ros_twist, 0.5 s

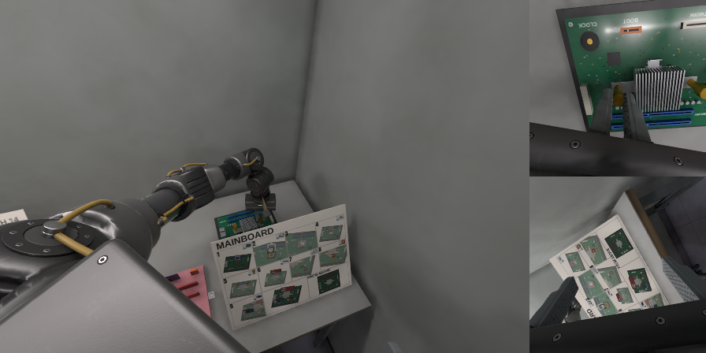R 327 -127 980, 67 53 -51, -51 -16 -84, 110. L 569 375 870, 0 0 -100, -58 81 0, 14. Base. Head 34 43. Camera 118 47 1624, 60 41 -69, 57 -82 0

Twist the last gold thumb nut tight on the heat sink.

right_twist: {linear: {x: 0.000, y: 0.000, z: 0.000}, angular: {x: 0.00, y: 0.00, z: 0.00}}
right_gripper: {position: 0.110}
left_twist: {linear: {x: 0.000, y: 0.000, z: -0.006}, angular: {x: 0.00, y: 0.00, z: -0.77}}
left_gripper: {position: 0.000}
cmd_vel: {linear: {x: 0.000, y: 0.000}, angular: {z: 0.000}}
head: {pan: 0.00, tilt: 0.00}
